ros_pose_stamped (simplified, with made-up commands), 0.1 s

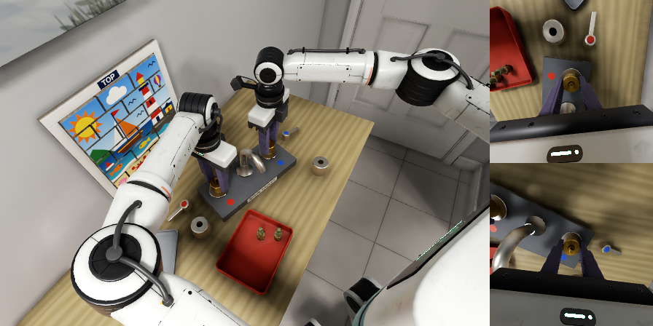R 575 -16 65, -1 0 -100, 42 -91 0, 36. L 548 172 65, 0 0 -100, 92 40 0, 37. Base. Camera 174 281 660, 52 -28 -81, -54 -84 -6
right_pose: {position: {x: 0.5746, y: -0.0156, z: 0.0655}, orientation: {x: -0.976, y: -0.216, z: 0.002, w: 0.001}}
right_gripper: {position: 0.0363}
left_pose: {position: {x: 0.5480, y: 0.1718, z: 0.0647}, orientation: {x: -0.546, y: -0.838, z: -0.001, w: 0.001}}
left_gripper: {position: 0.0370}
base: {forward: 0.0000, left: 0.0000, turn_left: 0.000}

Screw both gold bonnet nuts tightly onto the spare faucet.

right_pose: {position: {x: 0.5746, y: -0.0157, z: 0.0615}, orientation: {x: -1.000, y: -0.013, z: 0.002, w: 0.001}}
right_gripper: {position: 0.0008}
left_pose: {position: {x: 0.5480, y: 0.1718, z: 0.0617}, orientation: {x: -0.705, y: -0.709, z: -0.002, w: 0.001}}
left_gripper: {position: 0.0000}
base: {forward: 0.0001, left: 0.0001, turn_left: 0.000}
